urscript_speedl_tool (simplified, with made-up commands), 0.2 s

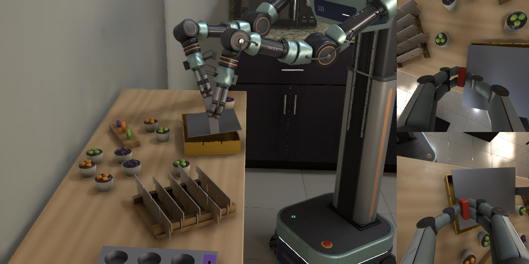R 20 628 1660, 31 87 -38, -5 -39 -92, 7, tips 0 -11 144, 12 13 146, -12 13 146. L 37 608 1431, -29 92 -26, -10 24 96, 6, tips 0 11 145, 12 -12 146, -12 -12 146. Base. Camera 756, -1 43 90, 100 2 0

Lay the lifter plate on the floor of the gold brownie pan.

right: speedl(in_tool([-0.038, -0.032, 0.031, 0.00, 0.00, 0.00]), a=5)
right: rq_move(255)
right: set_thumb([0.000, 0.000, 0.000])
right: set_index([0.000, 0.000, 0.000])
right: set_middle([0.000, 0.000, 0.000])
left: speedl(in_tool([0.007, 0.027, 0.046, 0.00, 0.00, 0.00]), a=5)
left: rq_move(255)
left: set_thumb([0.000, 0.000, 0.000])
left: set_index([0.000, 0.000, 0.000])
left: set_middle([0.000, 0.000, 0.000])
set_base([0.000, 0.000, 0.00])
